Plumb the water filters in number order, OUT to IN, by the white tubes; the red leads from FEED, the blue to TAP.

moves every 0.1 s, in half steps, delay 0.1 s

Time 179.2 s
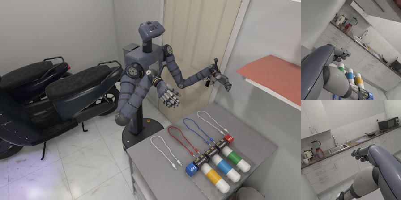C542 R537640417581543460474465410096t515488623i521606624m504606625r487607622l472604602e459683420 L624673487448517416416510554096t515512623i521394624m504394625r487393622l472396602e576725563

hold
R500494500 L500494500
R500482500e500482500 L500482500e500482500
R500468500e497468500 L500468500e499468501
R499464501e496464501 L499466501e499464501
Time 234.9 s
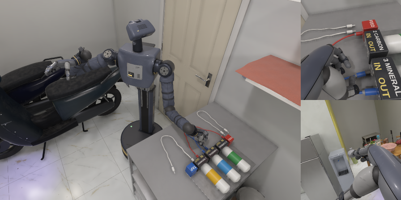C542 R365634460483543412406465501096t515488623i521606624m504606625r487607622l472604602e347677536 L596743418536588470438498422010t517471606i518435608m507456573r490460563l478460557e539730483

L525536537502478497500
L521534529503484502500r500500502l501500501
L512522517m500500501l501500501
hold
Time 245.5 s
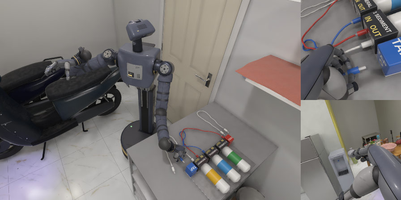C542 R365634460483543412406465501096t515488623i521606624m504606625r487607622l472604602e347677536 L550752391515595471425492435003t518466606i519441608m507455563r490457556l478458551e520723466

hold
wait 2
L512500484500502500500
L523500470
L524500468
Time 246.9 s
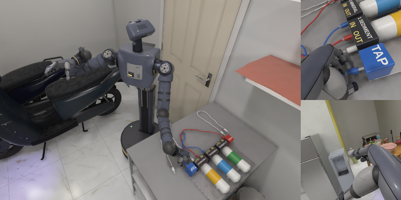C542 R365634460483543412406465501096t515488623i521606624m504606625r487607622l472604602e347677536 L556753383514595471423492436003t518466606i518440608m507455563r490457556l478458551e524718460

Lt502495497i501506497
L501500498500498500500t501496498i501505497
L504500495500496500500t501492496i501508495r500501501l501501501
L505500491502492501500t502487494i503513493
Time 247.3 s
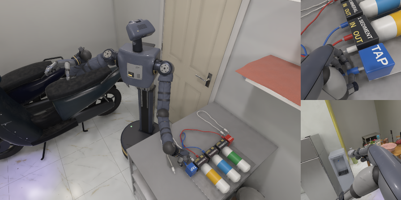C542 R365634460483543412406465501096t515488623i521606624m504606625r487607622l472604602e347677536 L556753383514595471424492436003t518466606i518441608m507455564r490457556l478458551e524718459

L506500489502490501500t503484491i504516490
L510500487500490500500t503482490i503518489r500499499l500499500
L511500486500490500500t504481488i502520486m500500499l500499499
L514500485500492500500t505478486i505521485
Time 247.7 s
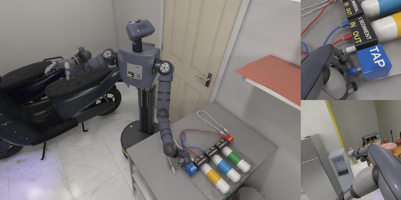C542 R364634461483543412406465501096t515488623i521606624m504606625r487607622l472604602e347677536 L556753382515595472428492432002t516465605i518441608m507455564r490458557l478459552e523716456

L514500488500492500500
L515500487500492500500
L517502485500494500500t506479486
L514502485
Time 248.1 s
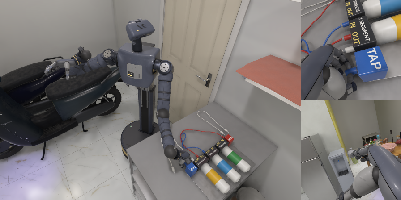C542 R364634461483543411406465501096t515488623i521606624m504606625r487607622l472604602e347677536 L557752380516595474431492428002t515465605i518441608m507455563r490457556l478458551e524713453

L513500487500502500500
L514500488498508499500
L510500493498510499500
L506500499498510499500
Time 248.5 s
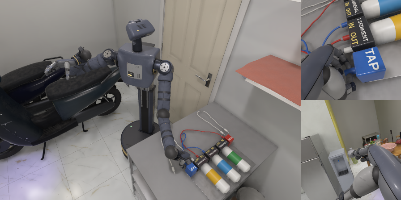C542 R364634461483543411406465501096t515488623i521606624m504606625r487607622l472604602e347677536 L558752379516595473429492430001t514464605i518441608m507455563r490457556l478458551e524714454

L502500504500510500500
L500500507500508500500
L497500508
L497500508500502500500
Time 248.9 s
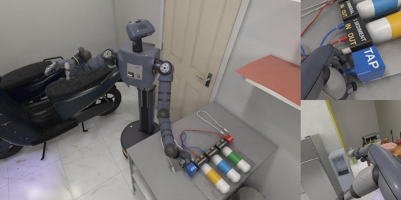C542 R365634460483544412406465501096t515488623i521606624m504606625r487607622l472604602e347677536 L558753380514595471425492435001t517465606i518442607m507455563r490457556l478458551e524716457

hold
hold
hold
L500500500500492500500
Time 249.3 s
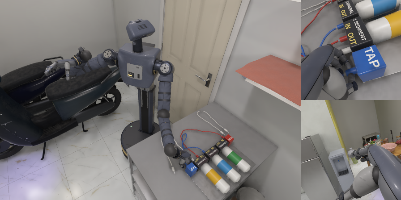C542 R365634460483544412406465501096t515488623i521606624m504606625r487607622l472604602e347677536 L557753380514595471424492436002t517465606i519442607m507455563r490457556l478458551e524716457

L504500495502486501500
L506500492502484501500
L507500490500484500500
L509500492
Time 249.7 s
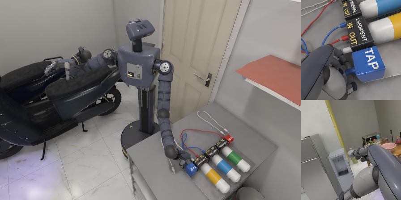C542 R364634461483543412406465501096t515488623i521606624m504606625r487607622l472604602e347677536 L557753379516595474431492428001t516465605i518442608m507455563r490457556l478458551e524713453

L509500492500498500500t507478485i505520486
L506502495500508500500
L504500501498514499500
L502500504497514500500
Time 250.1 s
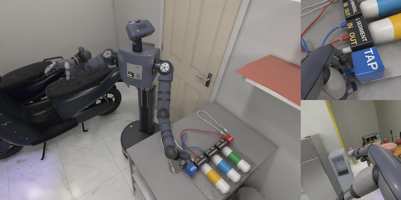C542 R364634461483543412406465501096t515488623i521606624m504606625r487607622l472604602e347677536 L558753380515595473428492431001t516465606i518442607m507455563r490457556l478458551e524714454

L500502503500510500500
L500500503500506500500
L500500503
hold
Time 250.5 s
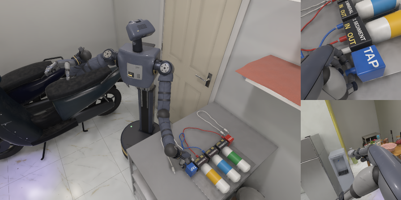C542 R365634460483544412406465501096t515488623i521606624m504606625r487607622l472604602e347677536 L558753380514595471424491436001t517465606i518442607m507455563r490457556l478458551e524716456

hold
Lt505480487i504518489
L499498502500500500500t502490495i501509496
L494480508t500501500i500501500
L488462516t500502500i500499500e501506508
L480452520t500503501i500497499
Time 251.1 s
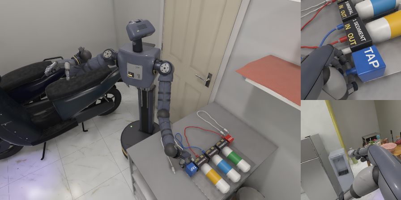C542 R365634460483544412407465501096t515488623i521606624m504606625r487607622l472604602e347677536 L557750381513595472424492436003t518466606i518441609m507455563r490457556l478458551e524717457

L475452519500502497500t500504500i500496499m500500501
L471468511496512492500t500504500i499495500m500501505r500500503l500501501
L470484502490520487500i499496500m500502507r500502506l501502505
L462496496486526482500m500502507r500501504l500502504
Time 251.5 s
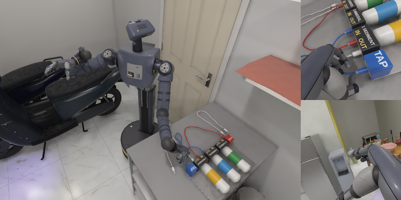C542 R364634461483543412406465501096t515488623i521606624m504606625r487607622l472604602e347677536 L552742384516594468420493440009t518470606i518437608m507456566r490457558l478459551e523719461

L458504495486530482500i500499500m500500506r500502505l501501506
L454516495489530484500m500499504r500502504
L454526495491528488500l501501504
L459534494496524495500m499500502r500500502l500500502
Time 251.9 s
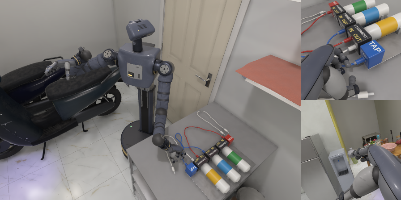C542 R365634461483543412406465501096t515488623i521606624m504606625r487607622l472604602e347677536 L542744382518588457409499459010t518471606i518435608m507457573r490460564l479461558e521724470

L466538494503520500500l500500501
L480526497m500500501
L493510500502504501500r500500501
hold
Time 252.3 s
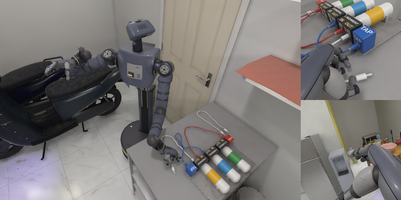C542 R365634460483543412406465501096t515488623i521606624m504606625r487607622l472604602e347677536 L537750381515588455405500470010t518471606i518435608m506457574r490460566l479461559e520725472

hold
hold
hold
L503514487502506501500
L505530474504512501500
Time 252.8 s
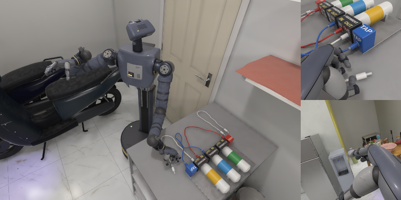C542 R365634460483543412406465501096t515488623i521606624m504606625r487607622l472604602e347677536 L536750381514588455404500470010t518471606i518435608m506457574r490460566l479461560e521725472

L504536475504510501500
L502534484502506501500
L502526491
L500520497
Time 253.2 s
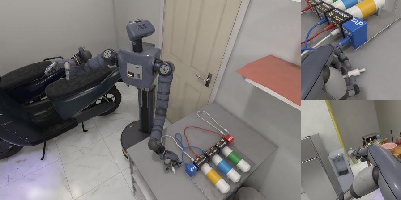C542 R365634460483544412406465501096t515488623i521606624m504606625r487607622l472604602e347677536 L537758376510590457403500476010t518471606i518435608m506457574r490460566l479461560e522725470

L500510500
L500504500
hold
Lt500496500i500504500
hold
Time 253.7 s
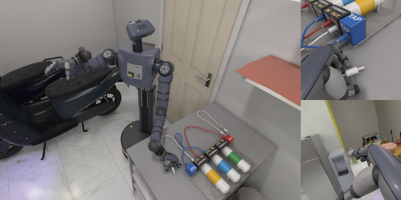C542 R365634461483543412406465501096t515488623i521606624m504606625r487607622l472604602e347677536 L537759376510589456403500477010t518471606i518435607m506457574r490460566l479461560e522725470

Lt500496500i501505500
Lt500499500i501504500
Lt499503500i500504500
Lt500500499i500502499
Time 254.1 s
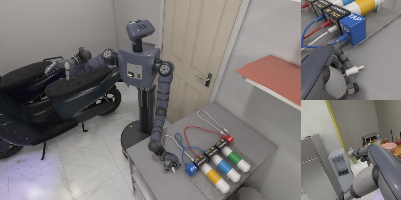C542 R365634461483543412406465501096t515488623i521606624m504606625r487607622l472604602e347677536 L537759376510589456403500477004t518467606i518440608m507457574r490460566l479461560e522725470

Lt500494498i501506497m500500498r500500498l500500498
Lt501488495i502510494m500500497r500500497l501500497
Lt501487494i502511494m500500497r500500497
L500496500i502511494m500500497r500500497l501499497
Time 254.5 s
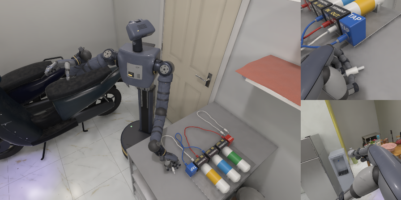C542 R365634460483543412406465501096t515488623i521606624m504606625r487607622l472604602e347677536 L537759376510589457403500477002t518467605i519442606m507457572r490460564l479461557e522725470

L502488501t500492497i501508497m500500497r500500497
L502480501t500496499i501505499m500500497r500500497l500500498
L500476503i501505498m500500497r500500497l500500498
L499474502m500500497l500500498e507500498
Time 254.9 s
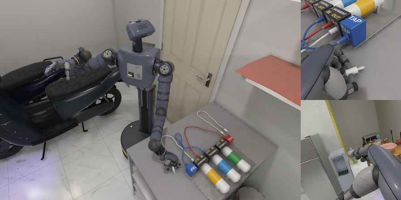C542 R365634460483543412406465501096t515488623i521606624m504606625r487607622l472604602e347677536 L537757376510590457403500477002t518466606i518442608m507456569r490460561l479460555e522725470

L498474503m500500497r500499497l500499498
L500484503
Lm500499497l500499498
Lr500499499
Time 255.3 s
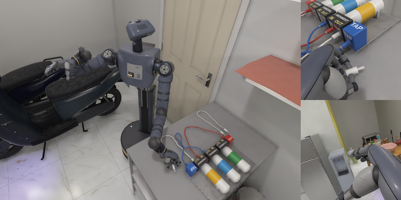C542 R365634460483544412406465501096t515488623i521606624m504606625r487607622l472604602e347677536 L537753377510589457403500477002t518466606i518441608m507456565r490459558l478459552e523725470

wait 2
Lr499499499
L504494505
L516480522497496498500r500499499
L532466540494492498500i501505498
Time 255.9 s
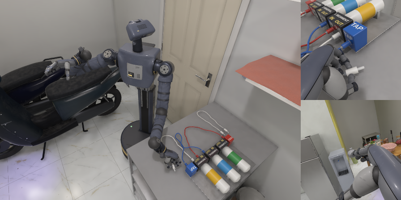C542 R365634460483544412406465501096t515488623i521606624m504606625r487607622l472604602e347677536 L538752378511589456403500476003t518466606i518441608m507455563r490458556l478459551e523726471

L551462555493488500500
L568466563493486500500i501506497
L583480566497486500500t501494497i501507496
L592492564502486504500t501493497e548514542
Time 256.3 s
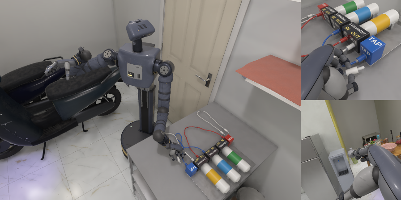C542 R365634460483543412406465501096t515488623i521606624m504606625r487607622l472604602e347677536 L547745388515587453405499469003t518466606i519441608m507455563r490458556l478459551e527729478

L596500562504486505500e551512539
L596502562504486505500t500496498i501504498r499499500l500499500e545510540
L596502562502486504500t500497498e541506539
L595502560502486504500e539504538
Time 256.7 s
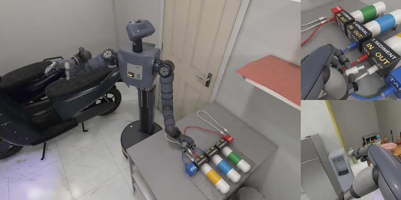C542 R365634460483544412406465501096t515488623i521606624m504606625r487607622l472604602e347677536 L568744401516588456409496460003t518466606i518441608m507455563r490457556l478458551e537732487

L596502562502486504500t500497499l501500500e539502538
L596502562504486505500e539500535
L596502562504486505500e537498534
L595504560502488504500e537496531
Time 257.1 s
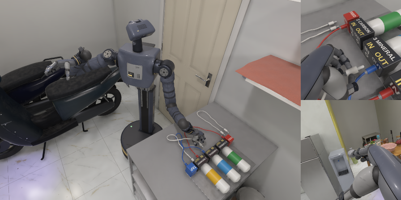C542 R365634460483543412406465501096t515488623i521606624m504606625r487607622l472604602e347677536 L588745415517589459413494451003t518467606i519441608m507455563r489457556l478458551e545732495

L593504559502488504500e534494528
L588506553503488502500e531494522
L572516538503490502500e525494514
L555528520
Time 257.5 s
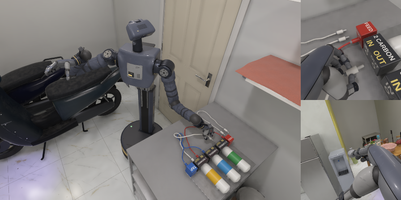C542 R365634461483543412406465501096t515488623i521606624m504606625r487607622l472604602e347677536 L610746428518591462419492442004t518467606i519441608m507455563r489457556l478458551e554731502

L542532505500498500500
L528530499t500496498m500500501l500501501
L514518498
hold
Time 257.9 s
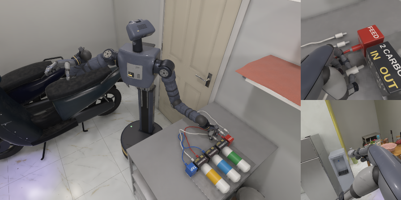C542 R365634460483543412406465501096t515488623i521606624m504606625r487607622l472604602e347677536 L618753430518591463420491441004t518467606i519441608m507455563r489457556l478458551e555730502

hold
Lt499496498
hold
L500500500500502500500
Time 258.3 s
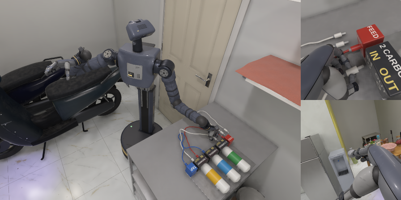C542 R365634460483543412406465501096t515488623i521606624m504606625r487607622l472604602e347677536 L618753429518591463420491441003t518467606i519441608m507455564r489457556l478459552e555730502

L501500498502506501500
L502500497502508501500
L504498498500508500500
L504498498500506500500
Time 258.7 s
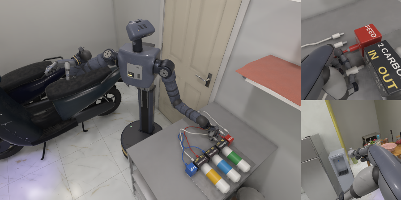C542 R365634460483543412406465501096t515488623i521606624m504606625r487607622l472604602e347677536 L618753429516591463418491444003t518467606i519441608m507455564r489457556l478459552e556730503

L502498497502506501500
L502500497502508501500
L504500495500508500500
L505500494500504500500
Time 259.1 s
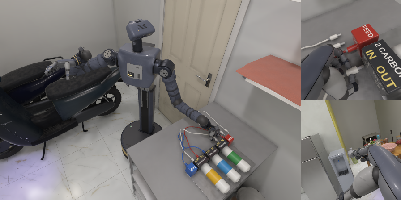C542 R365634460483543412406465501096t515488623i521606624m504606625r487607622l472604602e347677536 L619753428513592462414492449003t518467606i519441608m507455564r489457556l478459552e557730504

L505500494
L506498492
L507498490
hold
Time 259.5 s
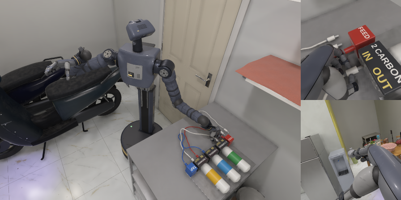C542 R365634460483543412406465501096t515488623i521606624m504606625r487607622l472604602e347677536 L620752427513592463414491449003t518467606i519441608m507455564r489457556l478459552e558729502

hold
hold
hold
hold
L502500494502492501500t500493496i501507497r500501501
